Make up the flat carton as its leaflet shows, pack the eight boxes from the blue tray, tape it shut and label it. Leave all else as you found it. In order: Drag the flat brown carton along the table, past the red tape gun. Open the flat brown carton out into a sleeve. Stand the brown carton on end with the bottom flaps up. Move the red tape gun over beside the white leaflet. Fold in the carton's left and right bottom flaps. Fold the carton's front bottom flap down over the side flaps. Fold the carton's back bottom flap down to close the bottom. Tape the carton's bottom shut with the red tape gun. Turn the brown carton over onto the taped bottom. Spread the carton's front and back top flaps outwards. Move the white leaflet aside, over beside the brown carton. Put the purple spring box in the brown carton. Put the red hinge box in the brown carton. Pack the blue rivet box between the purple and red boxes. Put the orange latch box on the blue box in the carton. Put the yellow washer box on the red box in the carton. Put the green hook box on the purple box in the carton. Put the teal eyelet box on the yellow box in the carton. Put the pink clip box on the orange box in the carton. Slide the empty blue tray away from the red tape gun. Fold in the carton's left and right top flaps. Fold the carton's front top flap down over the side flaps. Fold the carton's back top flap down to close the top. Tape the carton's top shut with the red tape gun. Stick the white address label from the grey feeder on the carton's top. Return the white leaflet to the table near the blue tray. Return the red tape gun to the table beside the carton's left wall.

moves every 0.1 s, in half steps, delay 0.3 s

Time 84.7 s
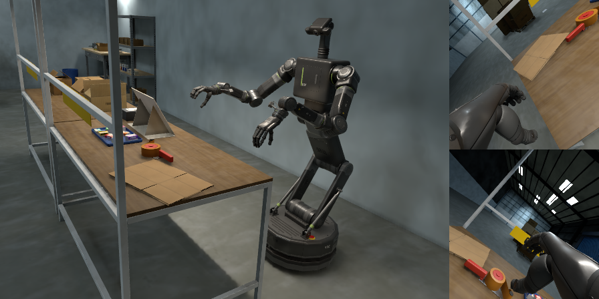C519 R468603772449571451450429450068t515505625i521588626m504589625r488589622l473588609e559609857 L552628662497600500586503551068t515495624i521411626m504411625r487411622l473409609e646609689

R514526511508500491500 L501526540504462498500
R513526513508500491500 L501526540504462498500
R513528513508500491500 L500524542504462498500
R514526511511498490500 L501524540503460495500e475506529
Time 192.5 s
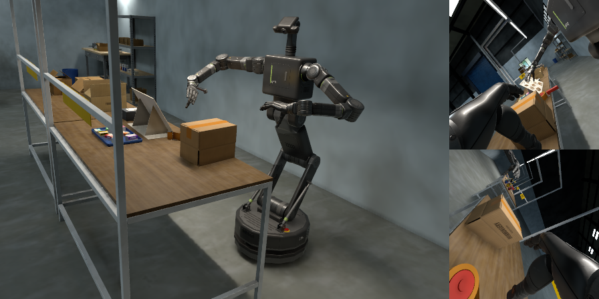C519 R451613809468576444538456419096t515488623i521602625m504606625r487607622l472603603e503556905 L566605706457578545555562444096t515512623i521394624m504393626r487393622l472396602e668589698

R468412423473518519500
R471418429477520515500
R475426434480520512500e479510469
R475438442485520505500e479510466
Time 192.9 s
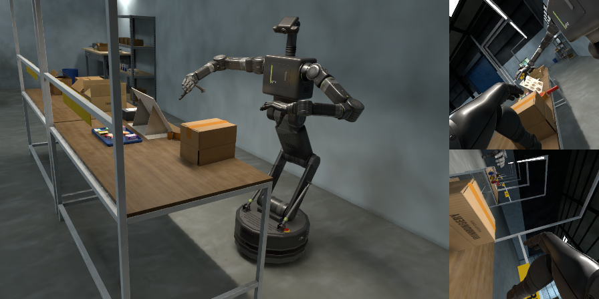C519 R443594791452556432540445427096t515488623i521602625m504606625r487607622l472603603e499557900 L566605706457578545555562444096t515512623i521394624m504393626r487393622l472396602e668589698

R477454449490520499500e482514469
R481474458496518492500e485520471
R484494466503516487500e488524474
R489510473506512481500e488526471
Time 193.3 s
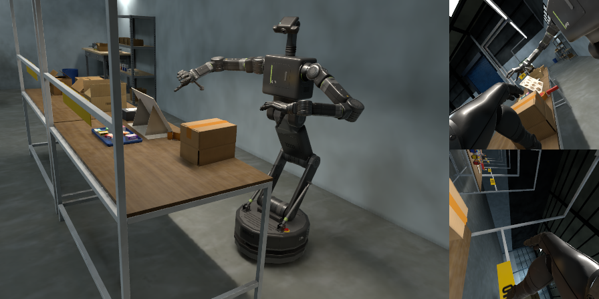C519 R437579778439543433535438429096t515488623i521602625m504606625r487607622l472603603e494559893 L566605706457578545555562444096t515512623i521394624m504393626r487393622l472396602e668589698

R495526478508508478500e491526477
R500536484509504474500e494532479 Le500498500
R508544488509498471500e499536483
R518546489509492468500e500536484
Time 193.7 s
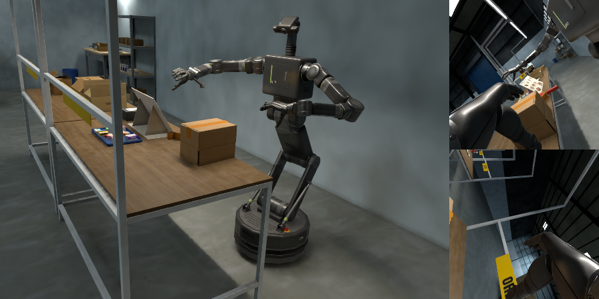C519 R434578770436549440521436426096t515488623i521602625m504606625r487607622l472603603e491563887 L566605706457578545555562444096t515512623i521394624m504393626r487393622l472396602e668589698

R525542489505488470500
R532538490502484470500
R537530490498482472500
R539520491495480475500e505530491
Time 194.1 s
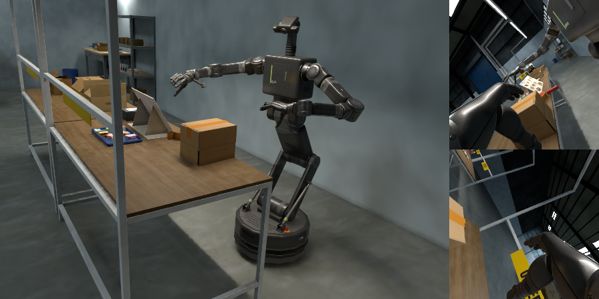C519 R435587767448564444509438422096t515488623i521602625m504606625r487607622l472603603e491570883 L566605706457578545555562444096t515512623i521394624m504393626r487393622l472396602e668589698

R539510494491478477500e506528492
R538502495488478480500e508528494
R535496499484480481500e510530495
R533490499482482484500e508526496
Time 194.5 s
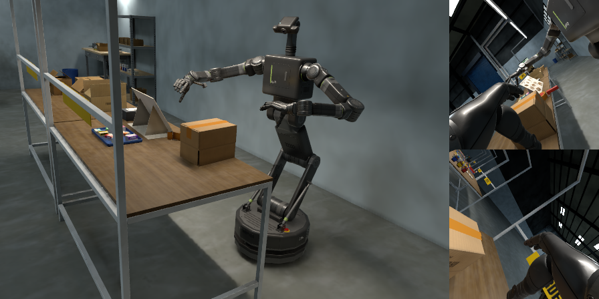C519 R443594765468572438506437423096t515488623i521602625m504606625r487607622l472603603e492577881 L566605706457578545555562444096t515512623i521394624m504393626r487393622l472396602e668589698

R524488502482486487500e507522498
R521484503482488490500e507520498
R517484504484488491500e507516498
R515484504487490494500
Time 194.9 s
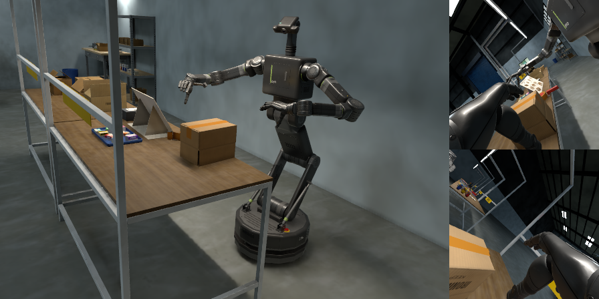C519 R451594764487568428508428431096t515488623i521602625m504606625r487607622l472603603e493582880 L566605706457578545555562444096t515512623i521394624m504393626r487393622l472396602e668589698

R509488505488494495500
R507490504491496495500
R503494503494498498500
hold
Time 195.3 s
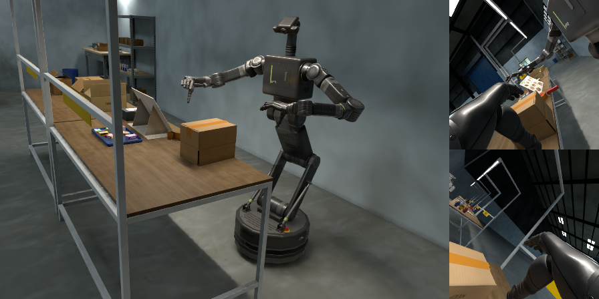C519 R455591764497560420509421440096t515488623i521603625m504606625r487607622l472603603e495586880 L566605706457578545555562444096t515512623i521394624m504393626r487393622l472396602e668589698

R502498501
hold
hold
hold
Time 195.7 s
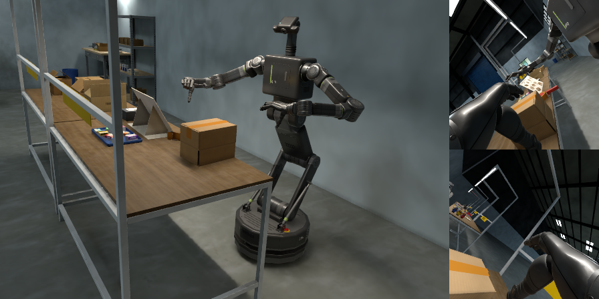C519 R455589764499556417508418444096t515488623i521603625m504606625r487607622l472603603e495588879 L566605706457578545555562444096t515512623i521394624m504393626r487393622l472396602e668589698

hold
hold
R500498503
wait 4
B503500499
B512498494
B526496488
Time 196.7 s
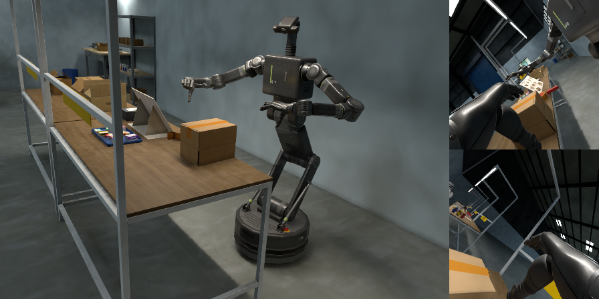C519 R455589765499556417508418444096t515488623i521603625m504606625r487607622l472603603e496587880 L566605706457578545555562444096t515512623i521394624m504393626r487393622l472396602e668589698

B539494482
B548492478
B552491476
B551492477
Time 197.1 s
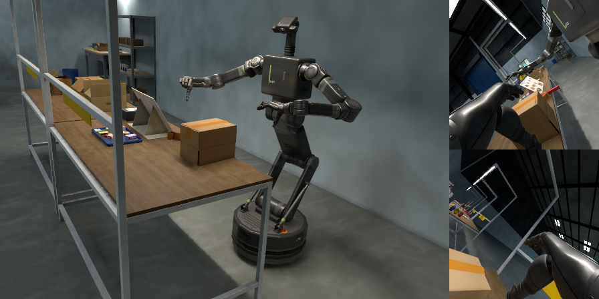C519 R450588765497556417507418444096t515488623i521603625m504606625r487607622l472603603e492587879 L560604704457578546553563443096t515512623i521394624m504393626r487393622l472396602e662589694

B544493480
B532495485
B518497491
hold
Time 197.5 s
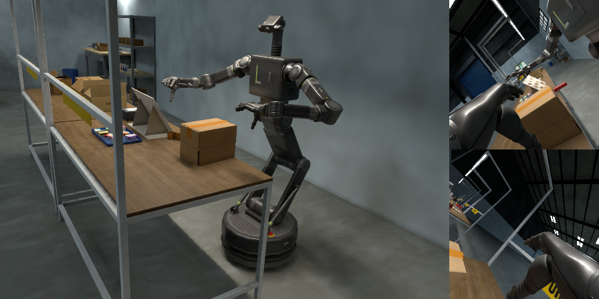C519 R425590763492557418503418443096t515488623i521603625m504606625r487607622l472603603e479587875 L531605694461578549550562440096t515512623i521394624m504393626r487393622l472396602e635589679

hold
hold
hold
hold
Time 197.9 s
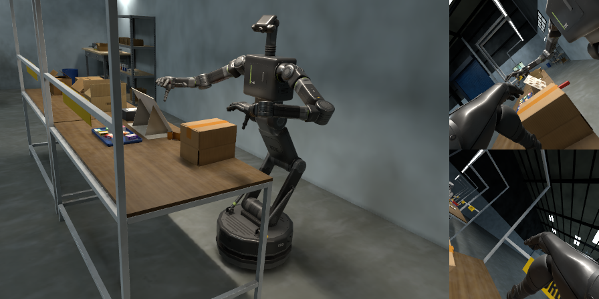C519 R419589764490556418502418443096t515488623i521603625m504606625r487607622l472603603e473587875 L523605693462578550548562438096t515512623i521394624m504393626r487393622l472396602e624589674

L494500498
hold
hold
hold
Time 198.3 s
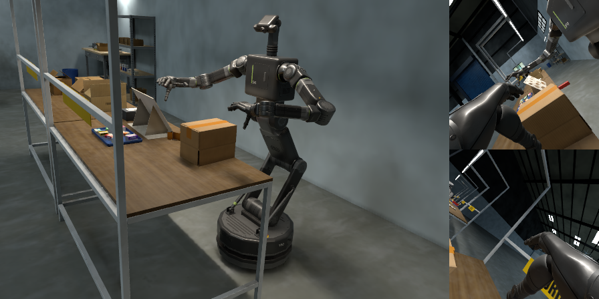C519 R420589764490556418502418443096t515488623i521603625m504606625r487607622l472603603e473588874 L524605693462578550548562439096t515512623i521394624m504393626r487393622l472396602e624589674

hold
hold
hold
hold
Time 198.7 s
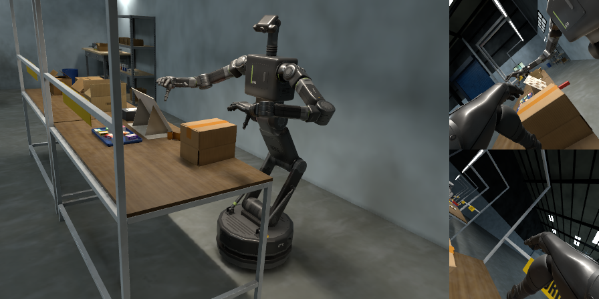C519 R420589764490556418502418443096t515488623i521604625m504606625r487607622l472603603e473587874 L523605693462578550548562439096t515512623i521394624m504393626r487393622l472396602e623589674

hold
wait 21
R504504501500498500500 L499502502
R527530503501484498500e509528489 L494528508507500504500
R552560506501470498500e520554477 L487554516511498509500
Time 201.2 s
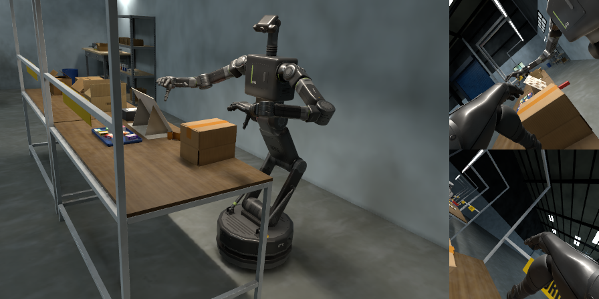C519 R420589764490556418502418443096t515488623i521604625m504606625r487607622l472603603e473587874 L523605693462578550548562439096t515512623i521394624m504393626r487393622l472396602e624589674

R565578507502462497500e527568467 L483572518514498512500
R567580508502460497500e526564462 L481572518514498512500
R567582508502460497500e519550465 L482574519514498512500
R569582508504460498500 L482572519514496512500
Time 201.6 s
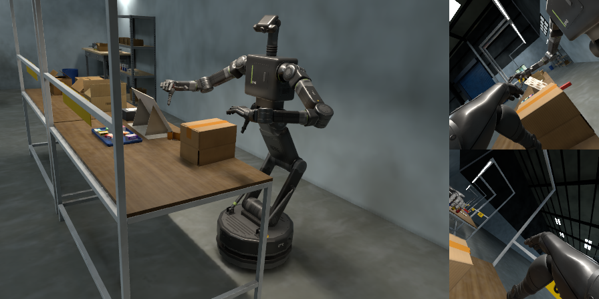C519 R427597765501557418509418443096t515488623i521604625m504606625r487607622l472603603e475593872 L522612695459574553546567442096t515512623i521394624m504393626r487393622l472396602e623593676

R570582506504460498500 L483574518514496512500
R569580505504460498500 L483572518511498512500
R569582505503460495500 L485574519507500507500
R566582506503460495500 L486574517504500505500
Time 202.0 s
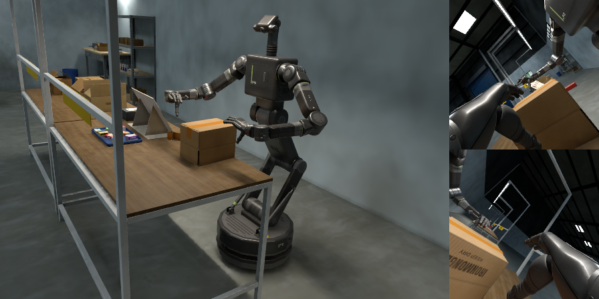C519 R441614767525558422522419446096t515488623i521604625m504606625r487607622l472603603e479603865 L517627699452565559541576450096t515512623i521394624m504393626r487393622l472396602e619605683

R558590500504468498500e501518452 L487572516e469524520
R548596493503476499500e503518449 L487566516
R537594484e508522445 L485548519
R530584477500494500500e511522445 L482530524
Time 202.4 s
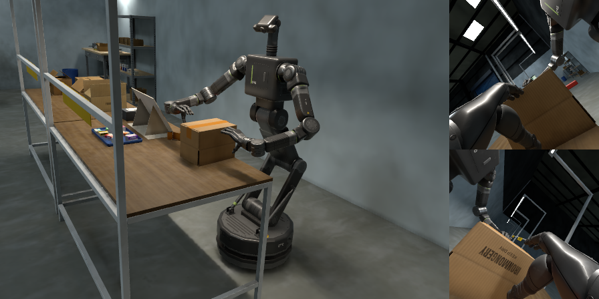C519 R456631768546558433534419452096t515488623i521604625m504606625r487607622l472603603e480608858 L514642703448559562537581455096t515512623i521394624m504393626r487393622l472396602e612614690

R528556468e511518462 L479514524
R527526467 L482506524
R519506479 L490500515
R511502491 L496500509
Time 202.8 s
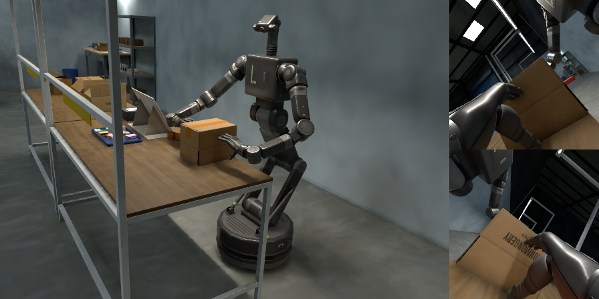C519 R463649764552558437537419455096t515488623i521604625m504606625r487607622l472603603e482612847 L511651707448559562537581454096t515512623i521394624m504393626r487393622l472396602e607617693

hold
Rm500504501 L496502509m500496500
Ri501503499 Lm500495500
hold
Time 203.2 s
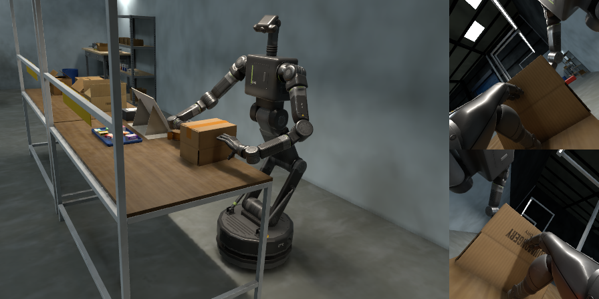C519 R465651762552558437537418456096t515488623i520604625m504604625r487607622l472603603e483614844 L509651708448558562537581455096t515512623i521395624m504397625r487393622l472396602e606619694

R509494494504500501500i501503499m499505501 L498494511501500496500m500494500
R511466495512500493500i501503499m499505501 L499466512505500489500m500493499
R514438497517498485500m499507500 L501438513512502482500i499499499
R517430499520500477500 L503430514519502475500i499500500m500491499
R521442502523500472500i501505498m499510499 L506442516523502470500i499501501m500490499
